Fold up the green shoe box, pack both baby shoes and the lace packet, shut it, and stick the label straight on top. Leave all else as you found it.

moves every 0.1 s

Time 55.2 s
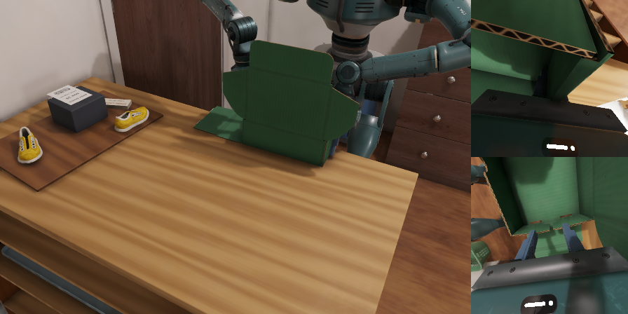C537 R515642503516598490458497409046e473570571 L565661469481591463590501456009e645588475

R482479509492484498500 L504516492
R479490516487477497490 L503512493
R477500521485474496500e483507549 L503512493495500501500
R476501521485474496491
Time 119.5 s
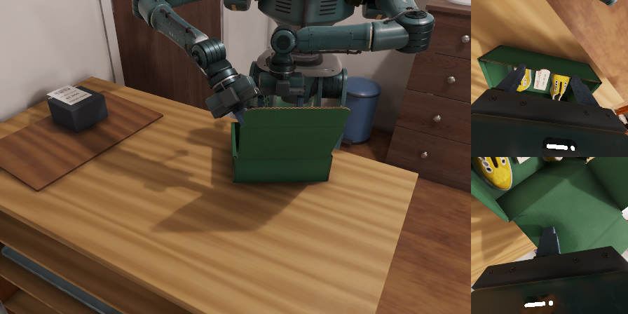C537 R514625437550568446583444505000e443577527 L532643481501599486600499501090e606582484

R483492541506505495507 L517478493502500504500
R494482536512510491511 L531483488503500507497
R503475527517513488500 L544495483504500509500
R507474521519515486516e495484508 L547502482504500510497
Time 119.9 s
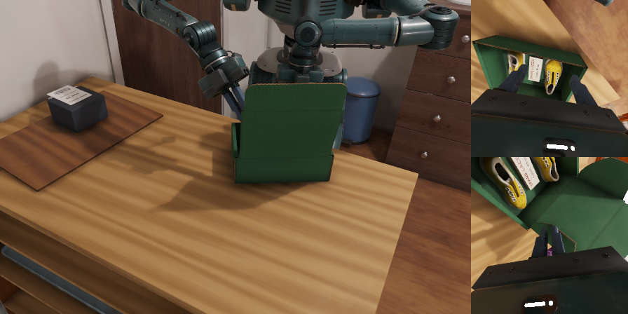C537 R511619452551570450575435487011e435574537 L543637476493599490600507502085e623580484

R509470514517518488500 L547505483505501510500
R512467508515522491513 L548505483505501509500
R516464497511525496500 L548505482505501509500
R517463487508526500517 L544504483504500509500
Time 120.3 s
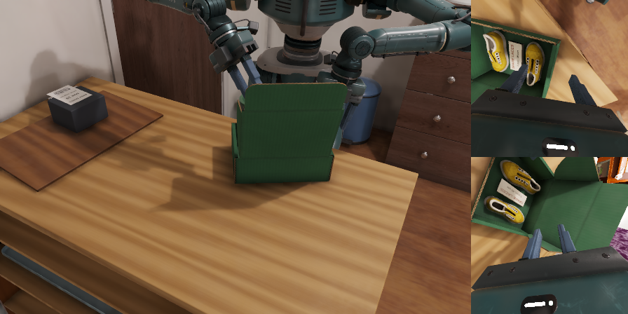C537 R515606455547573450557432453033e436565536 L563638469479598497598521502082e647583492

R518462482506527502500 L529503489
R518462481505528503516 L511502496501500502497
R518463480505528503500e542462475
R518466478504528502509e547464477
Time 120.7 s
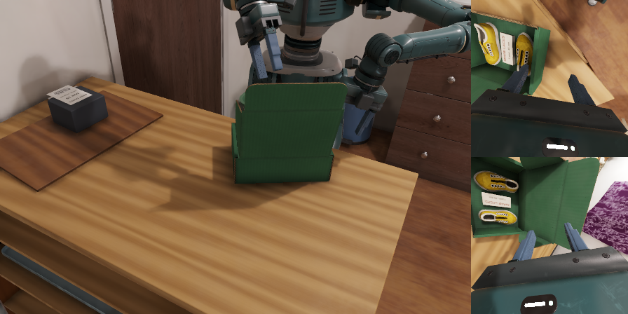C537 R523590448523579443536439430058e451551525 L570639466474597500596526502079e654584496

R517477475503525501500
R515488473503521499506 L500500500
R513497469502518498500
R513501468501517497500
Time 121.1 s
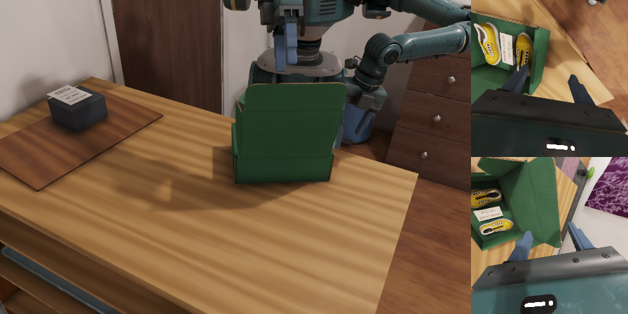C537 R529583438507582443513442420070e469544516 L570639466474597499597526502079e654584496

R508502479500511498500
R503501492
hold
hold
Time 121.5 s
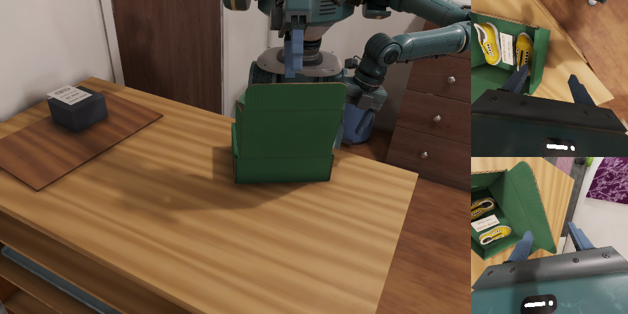C537 R531584431501582443501443418070e475545513 L570639466474597499597526502079e654584496

hold
hold
R500500501
hold
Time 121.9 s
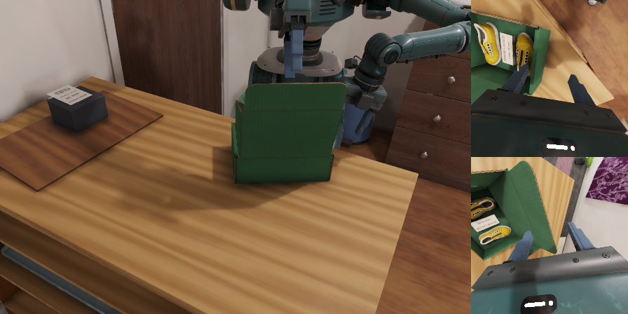C537 R531584431501582442502442418070e475545513 L570639466474597499597526502079e654584496

hold
hold
R502503499500499500500 L501512501500499500500
R503507498 L502523502500498500500
R504509497501498500500 L502527502500498500500
